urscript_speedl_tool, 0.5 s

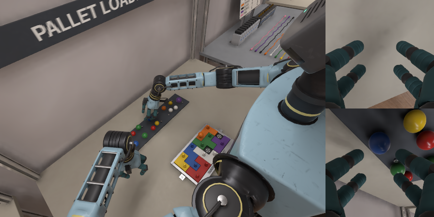R -146 730 580, -40 91 -12, 29 0 -96, 38, tips 19 -27 131, 19 27 131, -19 28 131, -19 -27 131. L -165 642 238, 0 100 0, 98 0 20, 40, tips 18 28 131, 19 -28 131, -19 -28 131, -19 28 131. Base. Camera 1651, -6 76 65, 100 8 0

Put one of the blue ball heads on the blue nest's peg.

speedl(in_tool([0.006, -0.001, 0.037, 0.00, 0.00, 0.00]), a=5) # right
rq_move(166) # right
set_thumb([0.000, 0.000, 0.000]) # right
set_index([0.000, 0.000, 0.000]) # right
set_middle([0.000, 0.000, 0.000]) # right
set_ring([0.000, 0.000, 0.000]) # right
speedl(in_tool([0.000, 0.000, 0.000, 0.00, 0.00, 0.00]), a=5) # left
rq_move(164) # left
set_thumb([0.000, 0.000, 0.000]) # left
set_index([0.000, 0.000, 0.000]) # left
set_middle([0.000, 0.000, 0.000]) # left
set_ring([0.000, 0.000, 0.000]) # left
set_base([0.000, 0.000, 0.000])
